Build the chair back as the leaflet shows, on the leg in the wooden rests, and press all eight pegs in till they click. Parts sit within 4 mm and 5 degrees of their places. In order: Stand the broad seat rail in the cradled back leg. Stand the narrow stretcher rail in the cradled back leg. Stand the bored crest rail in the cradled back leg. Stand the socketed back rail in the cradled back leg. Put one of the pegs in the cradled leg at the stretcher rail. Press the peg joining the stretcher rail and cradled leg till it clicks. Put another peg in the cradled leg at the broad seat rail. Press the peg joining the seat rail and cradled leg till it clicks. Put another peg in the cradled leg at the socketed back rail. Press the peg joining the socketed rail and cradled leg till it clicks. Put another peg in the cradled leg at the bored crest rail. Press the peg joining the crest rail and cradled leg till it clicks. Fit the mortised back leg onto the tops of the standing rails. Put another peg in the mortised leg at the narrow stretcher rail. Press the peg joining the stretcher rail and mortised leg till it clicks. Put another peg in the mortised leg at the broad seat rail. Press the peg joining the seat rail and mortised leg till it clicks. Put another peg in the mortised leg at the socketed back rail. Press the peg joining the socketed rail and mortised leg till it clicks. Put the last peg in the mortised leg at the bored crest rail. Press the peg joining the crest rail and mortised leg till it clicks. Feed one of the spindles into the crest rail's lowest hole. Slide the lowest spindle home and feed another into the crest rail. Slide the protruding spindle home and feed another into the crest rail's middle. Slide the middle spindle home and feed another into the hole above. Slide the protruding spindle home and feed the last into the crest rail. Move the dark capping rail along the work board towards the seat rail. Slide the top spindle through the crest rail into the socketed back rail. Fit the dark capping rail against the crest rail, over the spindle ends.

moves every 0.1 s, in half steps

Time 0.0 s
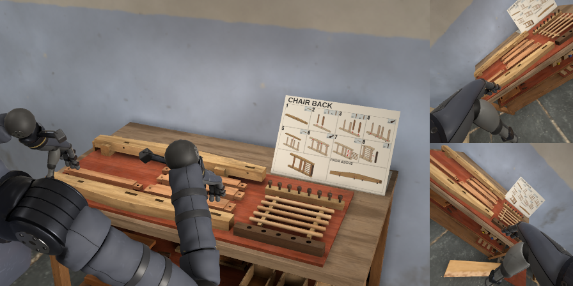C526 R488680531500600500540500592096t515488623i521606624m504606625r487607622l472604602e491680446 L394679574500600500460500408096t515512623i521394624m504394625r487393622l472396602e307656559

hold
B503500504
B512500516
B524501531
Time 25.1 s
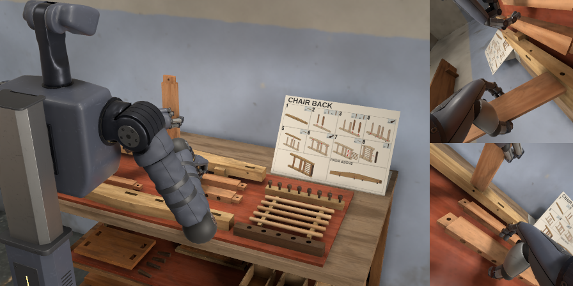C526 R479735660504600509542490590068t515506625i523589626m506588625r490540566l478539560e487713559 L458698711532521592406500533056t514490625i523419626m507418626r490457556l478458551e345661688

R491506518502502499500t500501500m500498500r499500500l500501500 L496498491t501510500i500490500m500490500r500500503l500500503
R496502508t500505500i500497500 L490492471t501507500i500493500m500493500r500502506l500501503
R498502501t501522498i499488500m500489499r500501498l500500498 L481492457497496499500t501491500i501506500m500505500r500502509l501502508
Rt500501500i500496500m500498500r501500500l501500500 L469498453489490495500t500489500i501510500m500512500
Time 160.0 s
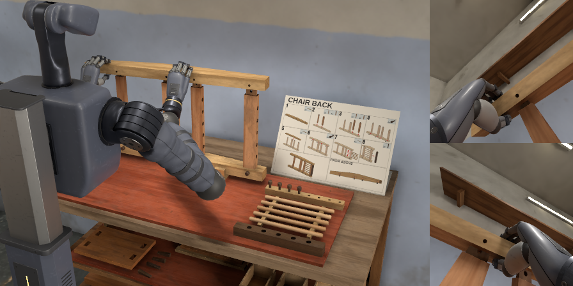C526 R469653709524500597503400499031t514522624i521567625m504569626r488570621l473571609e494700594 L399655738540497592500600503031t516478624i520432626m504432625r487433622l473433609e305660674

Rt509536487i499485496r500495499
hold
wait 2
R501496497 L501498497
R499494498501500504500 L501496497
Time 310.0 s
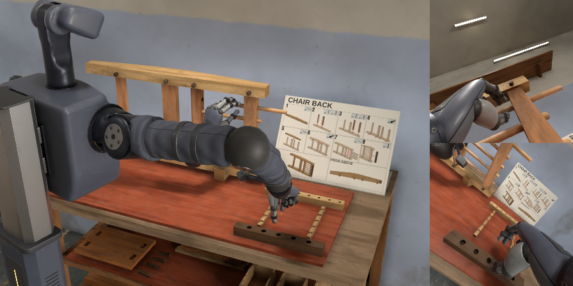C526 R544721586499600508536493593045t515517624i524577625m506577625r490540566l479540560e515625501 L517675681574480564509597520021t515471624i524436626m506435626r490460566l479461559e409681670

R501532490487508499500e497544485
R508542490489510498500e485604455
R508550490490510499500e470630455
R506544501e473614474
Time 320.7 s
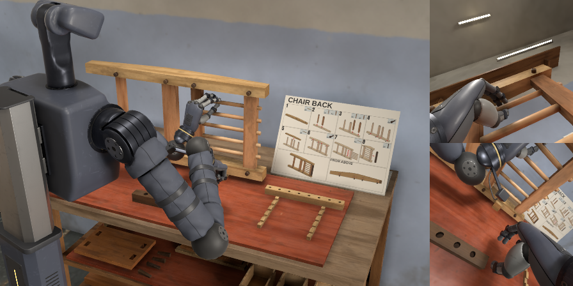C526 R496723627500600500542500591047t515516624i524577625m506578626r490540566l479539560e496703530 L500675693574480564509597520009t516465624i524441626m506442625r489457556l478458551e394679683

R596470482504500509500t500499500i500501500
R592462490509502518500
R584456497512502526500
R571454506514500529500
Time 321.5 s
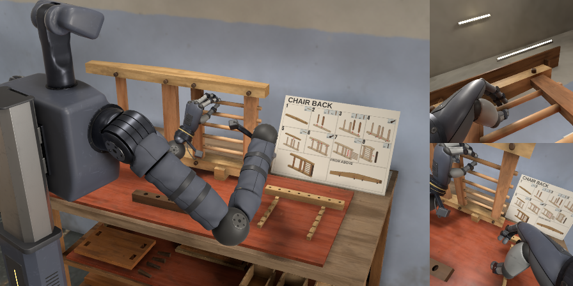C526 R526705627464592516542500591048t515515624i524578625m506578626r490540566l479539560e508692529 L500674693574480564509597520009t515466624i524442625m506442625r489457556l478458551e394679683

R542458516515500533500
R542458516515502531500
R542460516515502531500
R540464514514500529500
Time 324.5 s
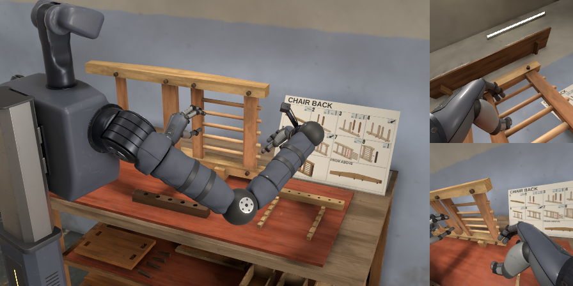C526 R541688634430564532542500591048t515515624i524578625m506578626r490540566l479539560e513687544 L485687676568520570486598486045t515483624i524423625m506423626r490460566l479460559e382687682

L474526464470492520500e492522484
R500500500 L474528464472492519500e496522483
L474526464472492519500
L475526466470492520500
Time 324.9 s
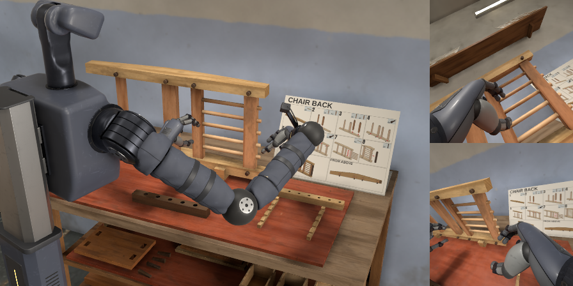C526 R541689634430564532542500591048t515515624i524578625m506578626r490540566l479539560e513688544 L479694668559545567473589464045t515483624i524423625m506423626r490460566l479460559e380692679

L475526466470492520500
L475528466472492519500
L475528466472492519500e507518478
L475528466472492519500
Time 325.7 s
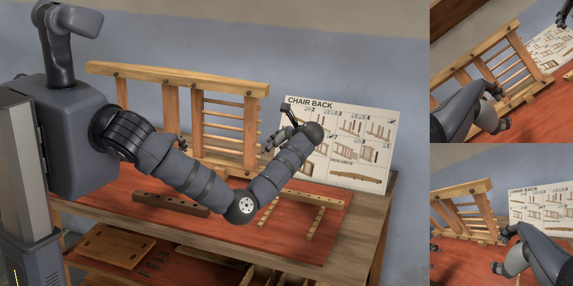C526 R541689634430564532542500591048t515515624i524578625m506578626r490540566l479539560e513687544 L467708653533584543458554427045t515483624i524423625m506423626r490460566l479460559e381703665

L476528468470492520500
L476530468470492520500
L475530469472492519500
L476528468472492519500
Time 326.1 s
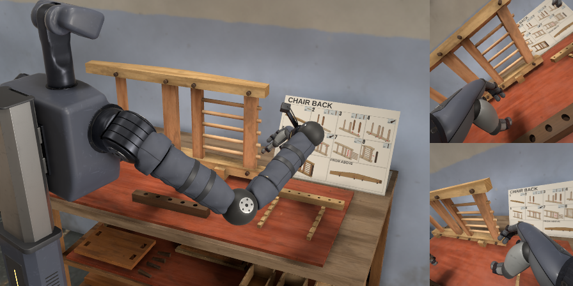C526 R541688634430564532542500591048t515515624i524578625m506578626r490540566l479539560e513688544 L461715645517596524456529415045t515483624i524423625m506423626r490460566l479460559e382708657

L477530469470492520500e491534429
L476532471470492520500e481546395
L478542474474494519500e477540400
L486560486483496514500e475524440
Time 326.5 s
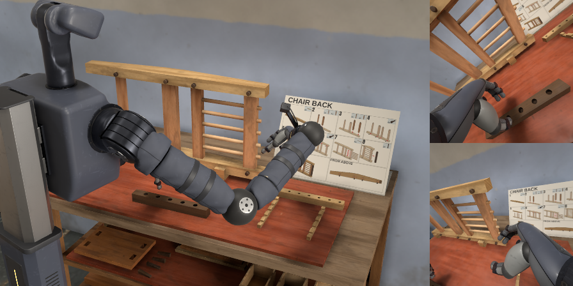C526 R541688633430564532542500591048t515515624i524578625m506578626r490540566l479539560e513687544 L456723638502600504458504409045t515483624i524423625m506423626r490460566l479460559e379716638

L494566499488496508500e472512476
L499552506e477504494
L502532506
L501516502
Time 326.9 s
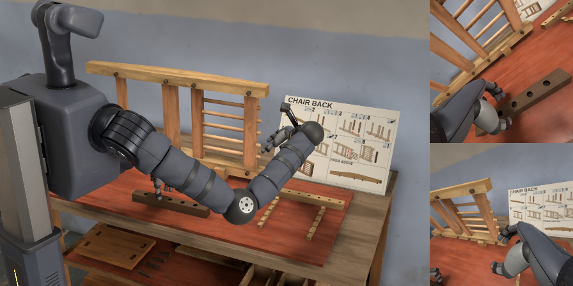C526 R541688634430564532542500591048t515515624i524578625m506578626r490540566l479539560e513687544 L455734639500600500459500409045t515483624i524423625m506423626r490460566l479460559e374718635

L500504500500500500500
hold
hold
hold
L500510500
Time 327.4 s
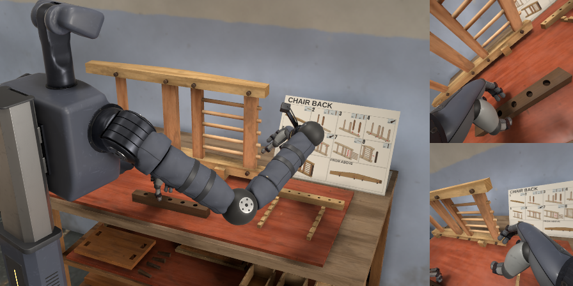C526 R541688634430564532542500591048t515515624i524578625m506578626r490540566l479539560e513687544 L455734639500600500459500409045t515483624i524423625m506423626r490460566l479460559e373718635

L500520500
L500524500
L500522500
L500522500
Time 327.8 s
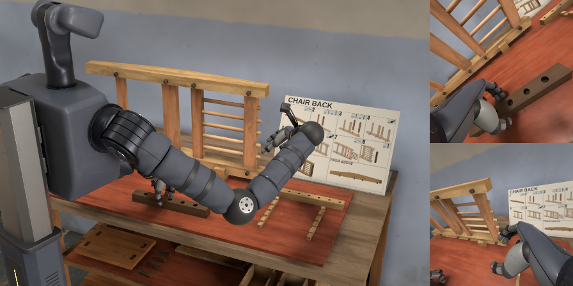C526 R541688634430564532542500591048t515515624i524578625m506578626r490540566l479539560e513687544 L456739639500600500459500409045t515483624i524423625m506423626r490460566l479460559e372718635

L498518501
L498510501
hold
hold
Lt500495500i500504500m500505500
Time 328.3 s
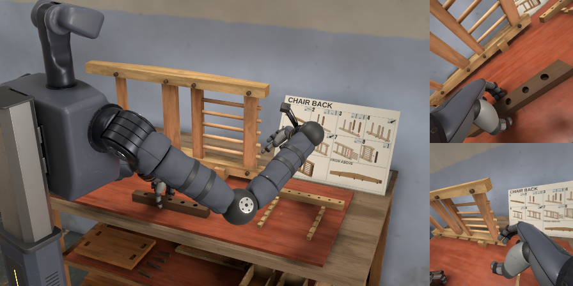C526 R541688634430564532542500591048t515515624i524578625m506578626r490540566l479539560e513687544 L455741639500600500459500409045t515483624i524423625m506423626r490460566l479460559e370719634

Lt500487500i500512500m500513500
Li500512500
Lt500489500i500512500
Lt501491497i499502499m500504497r500500499
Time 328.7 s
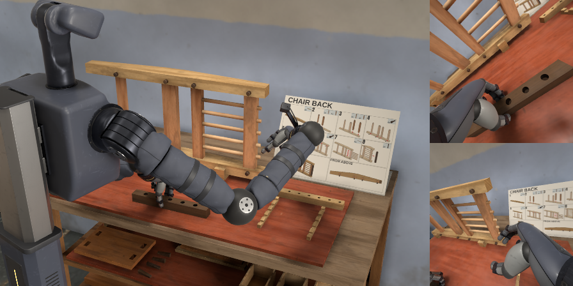C526 R541688634430564532542500591048t515515624i524578625m506578626r490540566l479539560e513687544 L455741639500600500459500409028t515476625i525433626m506432627r490460566l479460559e370719634

Lt503474491i498509496m499511494r500500497l500500498
Lt505460481i497517493m499518490
Li497519493m499519491r500500497l500500497
Lt505461482i497522493m499522491r500500497
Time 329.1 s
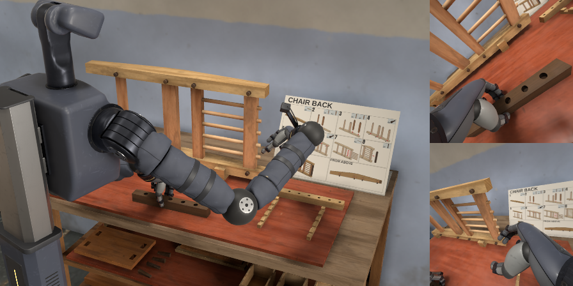C526 R541688634430564532542500591048t515515624i524578625m506578626r490540566l479539560e513687544 L455741639500600500459500409026t515472624i524432625m506432625r490460563l479460557e370719634

Lt504461482r500500497l501499498
Lr500500497l501499498
R497500502 L500496500r500500497l501499498
R484496508 L499480496
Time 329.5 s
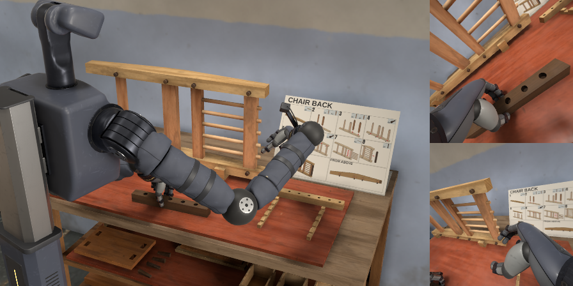C526 R540688634430564532542500591048t515515624i524578625m506578626r490540566l479539560e513687544 L455740639500600500459500409025t515473624i523432625m505433625r490460560l479459554e370719634

R467492515 L498460494r500499497l500500498
R449486522 L498444497
R435482529 L501434502e531494511
R426480533 L509426506496500491500r499499499l500499498e535492513
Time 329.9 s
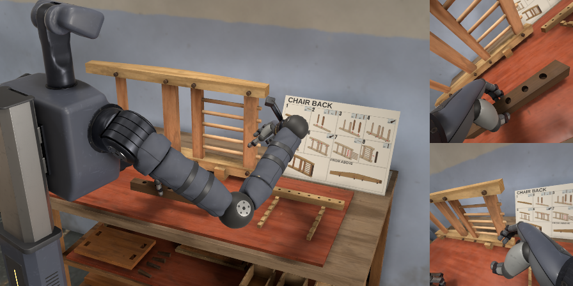C526 R529685639431565532542500591048t515515624i524578625m506578626r490540566l479539560e511690544 L456728639501600500459500409025t515473624i523432625m505433625r490459557l479459552e375718635

R422482535 L518426512491500482500e527494508
R430482532 L526446514488500474500e509498503
R438484527 L530470513486500468500r500499499
R456488520 L530482513484500465500
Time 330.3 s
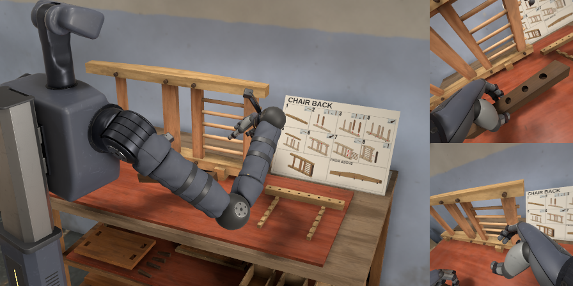C526 R514682646431565532542500591048t515515624i524578625m506578626r490540566l479539560e509693546 L462718641521597490459499409025t515473624i523432625m505433625r490458556l478458551e378717636

R472492512 L532484512484500465500
R486494507 L533484514486500464500e471502507
L533484514486500464500e467496534
R500500500 L530484513486500464500e467490551
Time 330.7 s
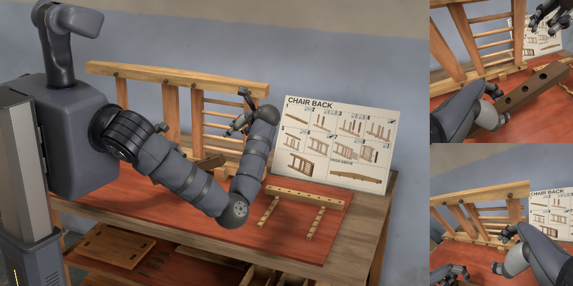C526 R512681647431565532542500591048t515515624i524578625m506578626r490540566l479539560e508693548 L471714644546586479459500409025t515473624i523432625m505433625r490458556l478458551e372717638

L530486513484500465500t503461481r500499499e468488557
L532486512484500465500e471488546
L533486514484500465500e472496519
L535486513483500463500e476502497
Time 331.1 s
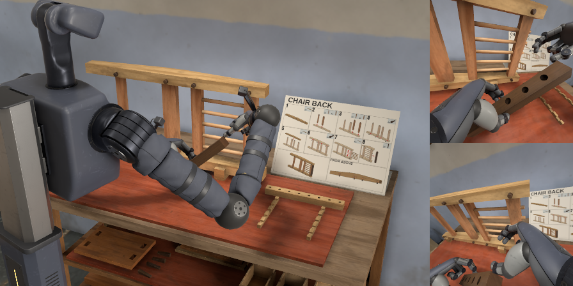C526 R512681647431564532542500591048t515515624i524578625m506578626r490540566l479539560e508693547 L479710646566568469459499409025t514473624i523432625m505432625r490457556l478458551e366715647

L534488511483500463500e481506489
L532488512486500464500
L533488514486500464500
Rt501500500 L535486513484500465500
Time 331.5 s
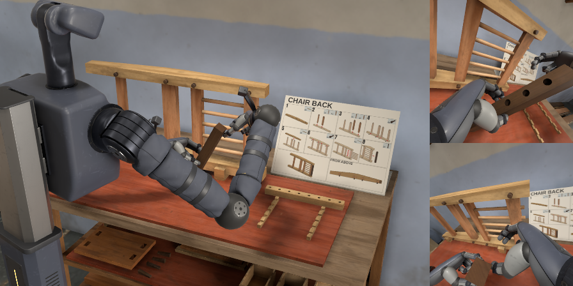C526 R512681647431564532542500591048t515515624i524578625m506578626r490540566l479539560e508693548 L487707649581544462458500409025t510473624i523434625m505432625r490457556l478458551e363717644

L534488511484500465500
L535488510484500465500t509460482i498518493
L535488513484498465500
L534488511485498467500
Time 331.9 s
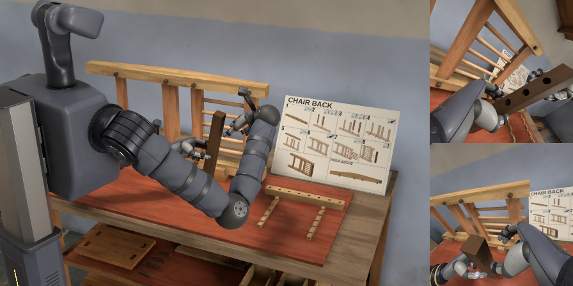C526 R512681647431564532542500591048t515515624i524578625m506578626r490540566l479539560e508693547 L496703651590517459458500409025t512474624i523434625m505432625r490457556l478458551e365718639

L530490509487500470500
L523492506490500478500
L513494506493500486500
L506496501
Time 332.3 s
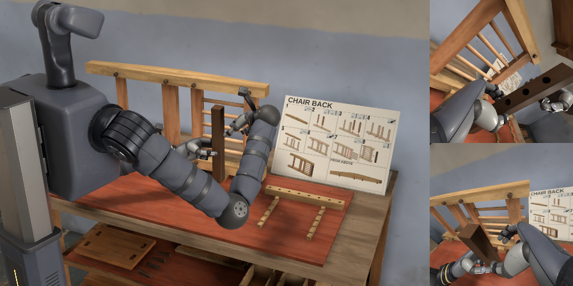C526 R512681647431564532542500591048t515515624i524578625m506578626r490540566l479539560e508693547 L500701652591501458458500409025t512474624i523434625m505432625r490457556l478458551e370719636

Lt509459481i498519493
L500498500
hold
hold
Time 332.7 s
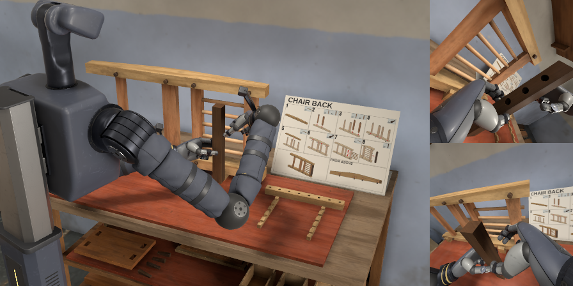C526 R512681647431564532542500591048t515515624i524578625m506578626r490540566l479539560e508693547 L500701652591501458458500409025t514474624i524433625m505433625r490457556l478458551e370719636

hold
R488512501504502499500
R478522500509504499500
R475524502509502499500
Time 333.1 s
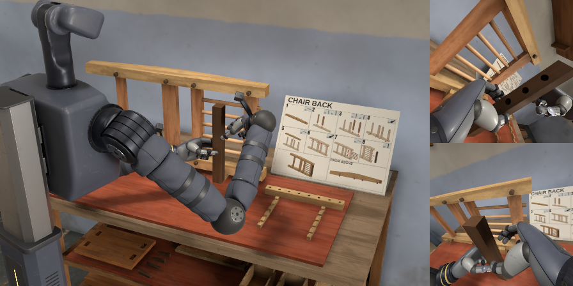C526 R509684648431563536543496590048t515515624i524578625m506578626r490540566l479539560e506696546 L500701652591501458458500409025t514474624i524433625m505433625r490457556l478458551e370719636

R477522506506500498500
R478520507
R479518509
R482516509
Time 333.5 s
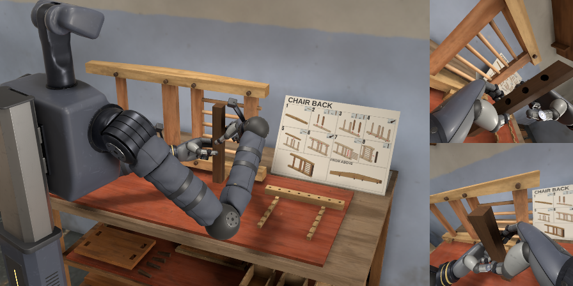C526 R504688649432563537543494590048t515515624i524578625m506578626r490540566l479539560e502699545 L500701652591501458458500409025t514474624i524433625m505433625r490457556l478458551e370719636

R486514507
R491508504
hold
hold
Rt500504500i500496500m500495499
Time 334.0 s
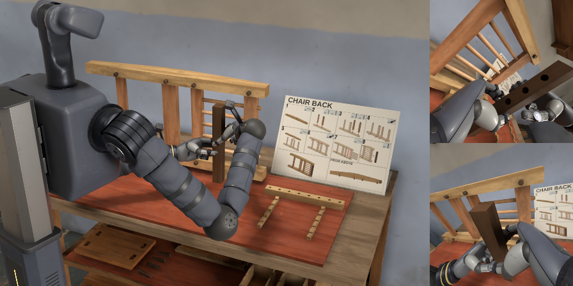C526 R503690650432563537543494590048t515515624i524578625m506578626r490540566l479539560e501700545 L500701652591501458458500409025t514474624i524433625m505433625r490457556l478458551e370719636

Rt500512500i500488500m500487499
hold
Rt499511500i500488500m500488500
Rt500501500i499499500m500499500
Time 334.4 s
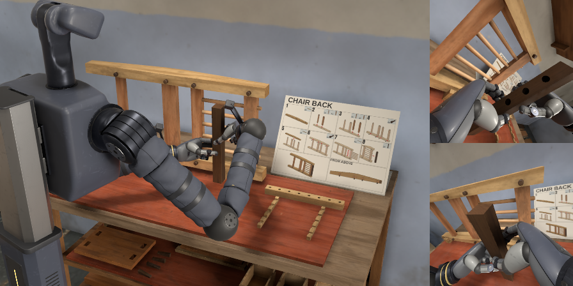C526 R503690650432563537543494590029t515524625i524568626m507568626r490540566l479539560e501700545 L500701652591501458458500409025t513474624i524434625m505433625r490457556l478458551e370719636

Rt501516495i498492497m499493496r500501498l500500498
Rt503533487i498486495m499486493r500500497
Rt505539482i498480493m499480491l500500497
Rr500500497
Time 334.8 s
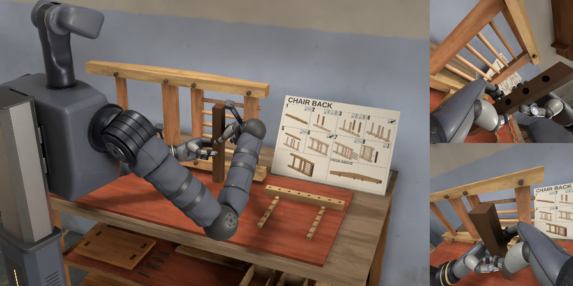C526 R503690650432563537543494590026t515527624i524568625m506568625r490540564l479539558e501700545 L500701652591501458458500409025t514474624i524434625m505433625r490457556l478458551e370719636

Rt504538482i497477492m499478490r500500497l501500498
Rr500500497l501501498
Rr500500497l501501498
Rl500500498
Rr500501497l500500498 Lt506468488i498515495m500516493
Lt502488497i499505498m500506498
Rl500501498 Lt500501500i500499500m500499500
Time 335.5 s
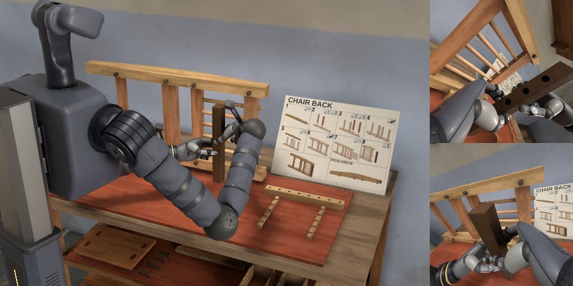C526 R503690650432563537543494590026t515528624i524568625m506568625r491541558l479540553e501700545 L500701652591501458458500409026t514474624i524433625m505433625r490457556l478458551e370719636

Lt500502500i500498500m500498500
Rr499501499l500501498 Lt500503500i500497500m500497500
Lt501503500i500496500m500496500
Lt501511500i500488501m500489500r500502504l500502504
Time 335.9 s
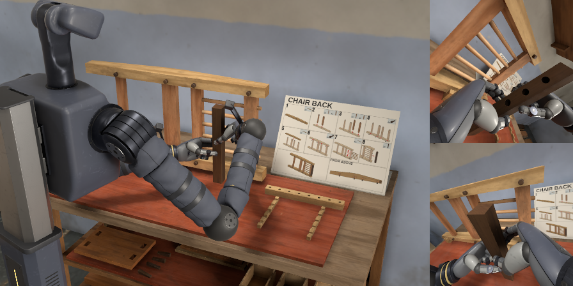C526 R503690650432563537543495590026t515527624i524568625m506568625r490541557l478541551e501701545 L500701652591501458458500409033t513478624i524430625m505430626r490457556l478458551e370719636

Rm499479491r500501499 Lt501509500i500491501m501491500r500501503l500501503
Lt501506500i500494500r500502507l501502506
Lt501501500r500501504l500501503
R503498498 L496500501
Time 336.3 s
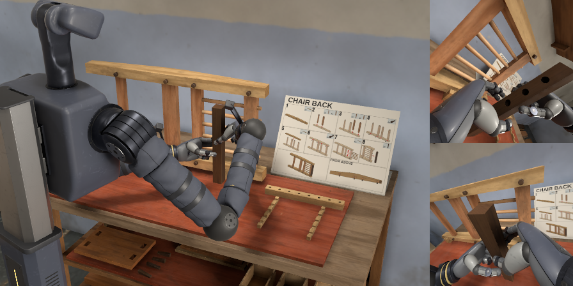C526 R503690650432563537543495590026t515527624i523568625m505567625r490542556l478541551e501701545 L500701652591501458458500409050t514486624i524422625m506421626r490459562l479461556e370719636

R521498491 L481500508i500499500r500500502l500500502
R541498485 L465496516t500495500i500504500m500505500r500500504l501500503
R564500488 L462478523t501493500i500503500m500503499r500500503
R584500500499500503500 L470460527t501480497i499509499m500509498r499500500l501500500
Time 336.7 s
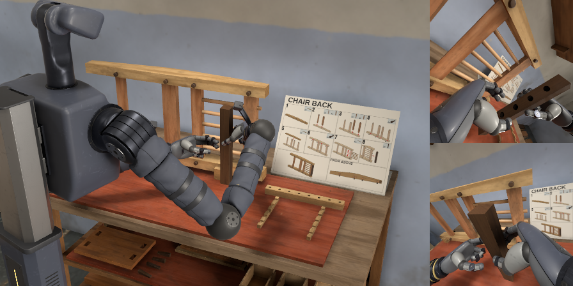C526 R511690648432563537543495590026t515527624i523568625m505567625r490542556l478541551e504698544 L494699655591501458458500409044t515483624i524424625m506424625r490460565l479461559e364718639

R595502516498500504500 L484458523t500496500i500502500m500503500r500500501l500500501
R598504528498500504500 L496466515t501486497i499509499m500509498r500500499l500500499e501492526
R596504532497500502500 L500480507t499508501i501498500m501498501r500500501l500500501e501494516
R594502533497500502500 Le501498504
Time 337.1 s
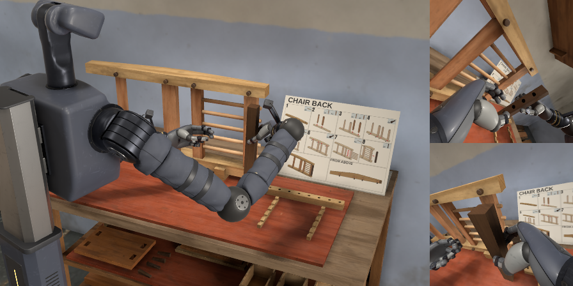C526 R533691653429562535543498590026t515527624i523568625m505567625r490542556l478541551e510690555 L492692659591501458458500409025t516470623i523431625m506431624r490460565l479461559e363716645

R584500533497500502500 Lt499510502i501495501r500500501
R568500534497500502500
R548500536
R527500537
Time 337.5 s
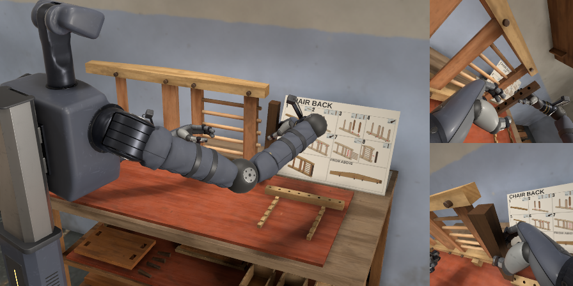C526 R548691660427560533542500591026t515527624i523568625m505567625r490542556l478541551e516677570 L492691659591501458458500409040t515480625i524426626m507426625r490460566l479461559e363717644

R515500541
R508498541
R504500538
R504500531
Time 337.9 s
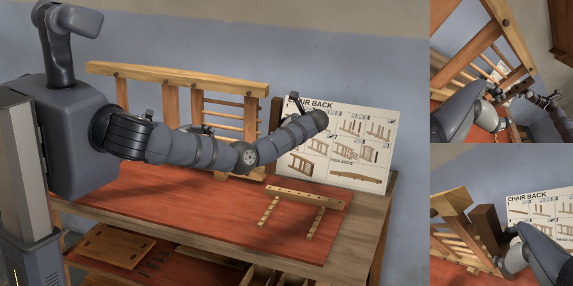C526 R550691669428561533542500591026t515527624i523568625m505567625r490542556l478541551e515669580 L492691659591501458458500409040t515481625i524426626m507426625r490460566l479461559e363717644

R502498518
hold
hold
hold
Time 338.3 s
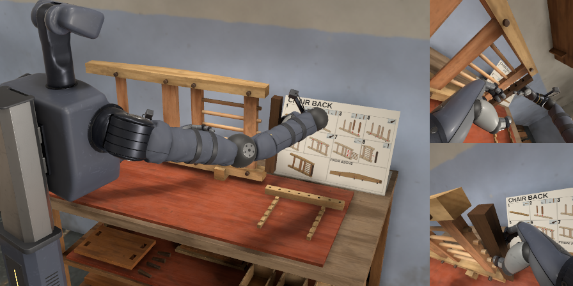C526 R550691671428561534542500591026t515527624i523568625m505567625r490542556l478541551e515667582 L492691659591501458458500409040t515481625i524426626m507426625r490460566l479461559e363717644

hold
hold
R497500499503502501500
R493500500504502499500
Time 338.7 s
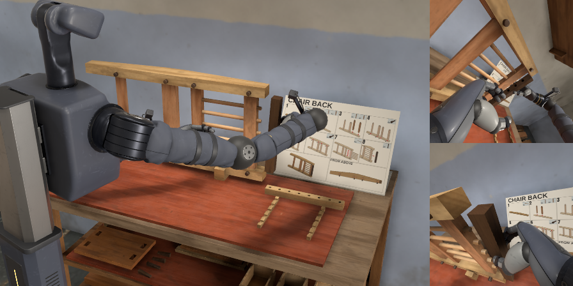C526 R550692671428560535543499590026t515527624i523568625m505567625r490542556l478541551e515668582 L492691659591501458458500409040t515481625i524426626m507426625r490460566l479461559e363716644

R489498502
R484498506
R484500508
R484502508
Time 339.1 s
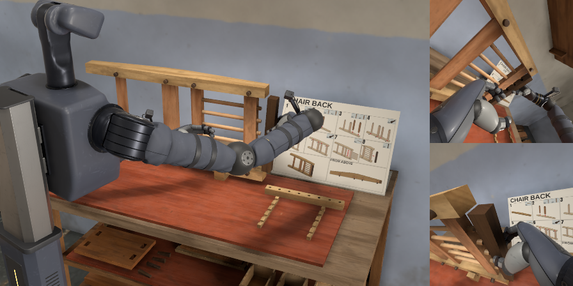C526 R547692673429561535543498590026t515527624i523568625m505567625r490542556l478541551e514672580 L492691659591501458458500409040t515481625i524426626m507426625r490460566l479461559e363716644

R489502505
R494504502
R496502501501500497500
R496502501
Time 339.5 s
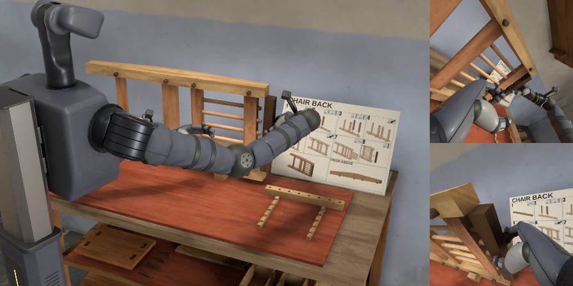C526 R546692673429561536543497590026t515527624i523568625m505567625r490542556l478541551e513673580 L492691659591501458458500409040t515481625i524426626m507426625r490460566l479461559e363716644

R496502501498500497500
R497500502
R495500503498500497500
R495500503
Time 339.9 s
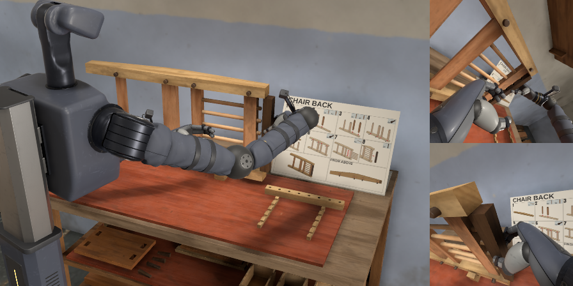C526 R545692674431563535543498590026t515527624i523568625m505567625r490542556l478541551e513674580 L492691659591501458458500409040t515481625i524426626m507426625r490460566l479461559e363716644

R494500502499500498500
R496500501499500498500
R498502501499500498500
hold
hold
